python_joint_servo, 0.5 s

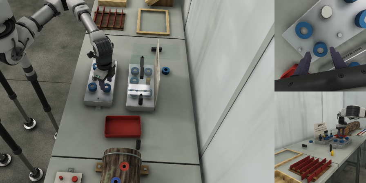R joints -84 98 90 127 84 85 144, 601 132 89, 0 0 -100, 11 99 0, 50. Torso joints 629. Base. Camera 956 -529 968, -18 60 -78, 94 33 4
arm.servo_j([-1.461, 1.717, 1.578, 2.214, 1.458, 1.478, 2.508])
arm.gripper.move(0.050)
torso.move(0.629)
base.move(0.000, 0.000, 0.000)

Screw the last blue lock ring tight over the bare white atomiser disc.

arm.servo_j([-1.463, 1.724, 1.564, 2.211, 1.441, 1.486, 2.513])
base.move(0.000, 0.002, 0.000)
